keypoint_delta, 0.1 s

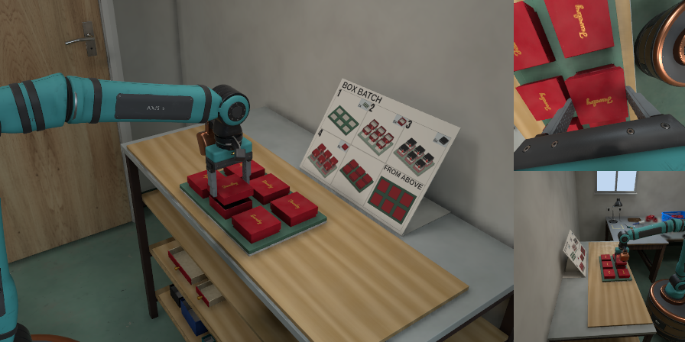R -70 684 1101, 0 100 0, -83 0 -56, 88. Camera 780, 0 50 86, 100 0 0

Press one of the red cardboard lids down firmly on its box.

R500515500496500499504500502
